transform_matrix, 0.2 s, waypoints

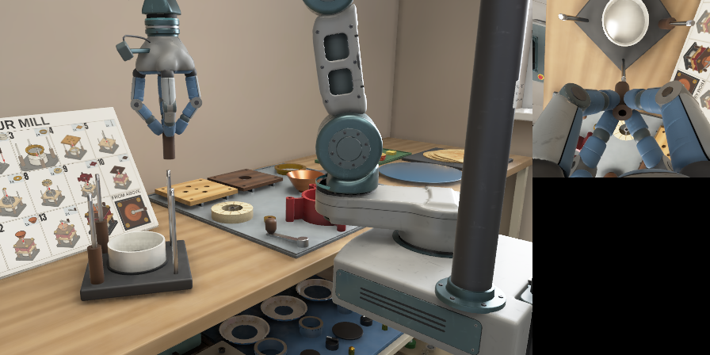R 472 271 261, -1 -1 -100, 87 -50 0, 15, tips 0 -16 158, 18 0 157, 0 18 158, -17 0 157. Base. Camera -274 786 397, 67 -70 -26, -72 -69 0
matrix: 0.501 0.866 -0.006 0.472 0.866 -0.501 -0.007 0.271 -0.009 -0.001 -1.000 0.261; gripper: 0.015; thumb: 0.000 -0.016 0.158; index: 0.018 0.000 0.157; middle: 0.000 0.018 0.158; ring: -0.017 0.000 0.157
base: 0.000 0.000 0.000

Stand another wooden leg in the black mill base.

matrix: 0.500 0.866 -0.002 0.473 0.866 -0.500 -0.002 0.276 -0.002 -0.001 -1.000 0.252; gripper: 0.000; thumb: 0.000 -0.006 0.153; index: 0.008 0.001 0.152; middle: 0.000 0.004 0.151; ring: -0.005 0.001 0.151
